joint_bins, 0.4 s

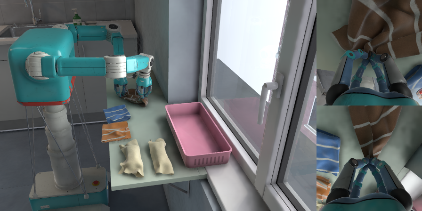R joints 89 34 -86 80 102 -71 81, 496 -65 73, -7 15 -99, 93 -34 -12, 1, tips 0 -9 123, 7 0 125, 0 5 120, -8 0 125. L joints 84 37 -90 109 -98 72 61, 377 85 15, -2 -1 -100, 88 -48 -1, 2, tips 0 7 122, 13 0 119, 0 -8 123, -9 0 124. Torso joints 382. Base. Camera 376 -1494 768, 12 88 -47, 99 -15 -1

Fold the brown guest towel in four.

128 128 128 128 128 128 128 0 128 128 128 128 128 128 128 128 128 128 128 128 129 129 129 127 129 129 127 0 128 128 128 128 128 128 128 128 128 128 128 128 128 128 128 128
